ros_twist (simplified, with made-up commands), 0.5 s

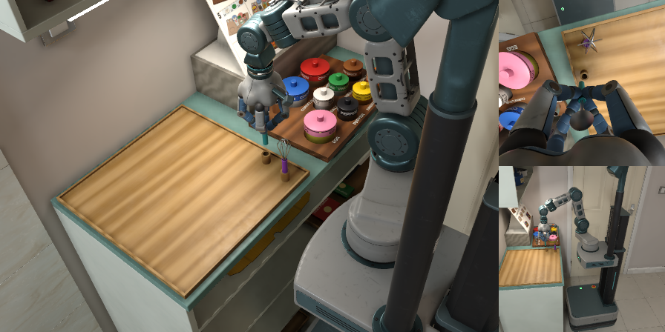R 439 -120 944, 1 0 -100, 87 49 1, 7, tips 0 -13 154, 13 0 155, 0 13 154, -13 0 155. Base. Camera -188 668 1838, 46 -53 -72, -80 -60 -7

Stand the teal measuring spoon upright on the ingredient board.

twist: {linear: {x: 0.118, y: -0.159, z: 0.019}, angular: {x: 0.00, y: 0.00, z: 0.00}}
gripper: {position: 0.000}
thumb: {thumb_x: 0.000, thumb_y: 0.000, thumb_z: 0.000}
index: {index_x: 0.000, index_y: 0.000, index_z: 0.000}
middle: {middle_x: 0.000, middle_y: 0.000, middle_z: 0.000}
ring: {ring_x: 0.000, ring_y: 0.000, ring_z: 0.000}
cmd_vel: {linear: {x: 0.000, y: 0.000}, angular: {z: 0.000}}
